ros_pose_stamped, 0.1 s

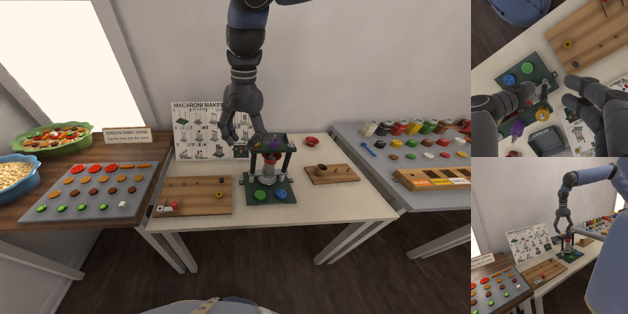R 537 46 293, 0 1 -100, 43 90 1, 37, tips 0 -31 176, 15 29 178, -15 29 178. Head 8 42. Camera 139 8 586, 74 10 -67, 14 -99 0
pose: {position: {x: 0.5366, y: 0.0464, z: 0.2928}, orientation: {x: 0.220, y: 0.976, z: 0.006, w: 0.001}}
gripper: {position: 0.0374}
thumb: {thumb_x: 0.0000, thumb_y: -0.0308, thumb_z: 0.1764}
index: {index_x: 0.0152, index_y: 0.0291, index_z: 0.1783}
middle: {middle_x: -0.0152, middle_y: 0.0291, middle_z: 0.1783}
head: {pan: 0.139, tilt: 0.730}

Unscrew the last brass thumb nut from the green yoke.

pose: {position: {x: 0.5727, y: 0.0169, z: 0.2990}, orientation: {x: 0.406, y: 0.914, z: 0.006, w: 0.002}}
gripper: {position: 0.0379}
thumb: {thumb_x: 0.0000, thumb_y: -0.0312, thumb_z: 0.1764}
index: {index_x: 0.0152, index_y: 0.0290, index_z: 0.1783}
middle: {middle_x: -0.0152, middle_y: 0.0290, middle_z: 0.1784}
